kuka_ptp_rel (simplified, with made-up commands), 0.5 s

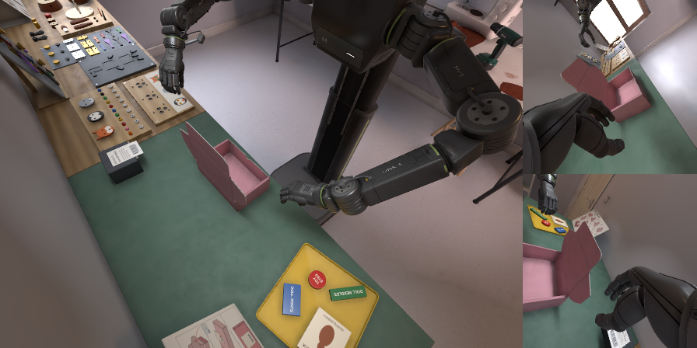R joints 72 62 -76 92 -82 44 157, 579 -256 1082, 12 13 -98, 69 70 18, 31, tips 12 17 105, 18 61 105, 4 60 105, -10 61 102, -23 63 91. L joints 92 59 -128 89 -23 32 88, 497 246 959, 6 -16 -99, -34 93 -17, 30, tips 13 -18 105, 18 -61 105, 3 -61 105, -10 -61 102, -23 -63 92. Torso joints 837. Base. Camera 823 457 1629, -37 -42 -83, -78 62 4

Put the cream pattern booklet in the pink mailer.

R: PTP_REL {A1 -0.25, A2 0.81, A3 0.21, A4 0.53, A5 0.53, A6 -0.20, A7 -0.50}
R: GRIP(31.2)
L: PTP_REL {A1 0.84, A2 0.23, A3 -0.64, A4 1.31, A5 -0.66, A6 -0.90, A7 0.78}
SET_base({forward 74.8, left 100.5, turn_left -4.68})
